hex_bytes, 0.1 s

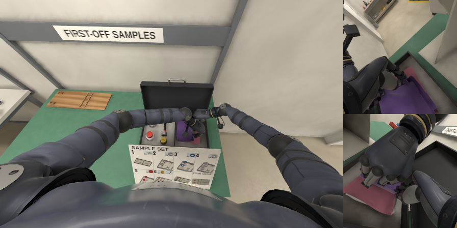R 164 717 392, -21 98 4, -96 -21 17, 0, tips 15 38 125, 23 48 125, 6 48 125, -10 43 56, -22 42 51. L 158 716 296, -7 100 1, -98 -7 17, 0, tips 12 -36 125, 25 -47 124, 7 -51 127, -10 -43 56, -22 -42 51. Base. Head 6 57. Camera 1639, 0 84 54, 100 0 0

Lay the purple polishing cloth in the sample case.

8017E080C800800800FFF8008008008008008008008008008008008008008008007FD7EA80E7F57F57FEFFF800800800800800800800800800800800800800800800800800800800800
